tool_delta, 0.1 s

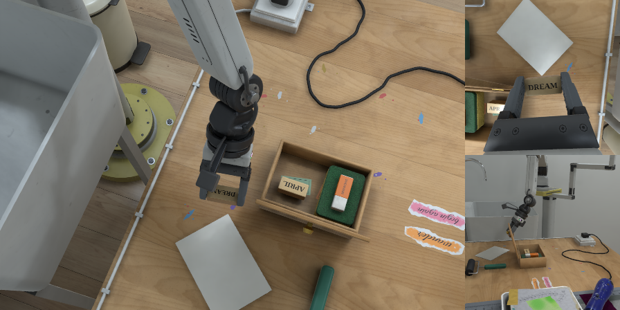R -19 745 221, -11 82 -56, -98 0 19, 49. Camera 1600, 0 93 36, 100 0 0

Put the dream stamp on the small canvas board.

R518505545502500497491
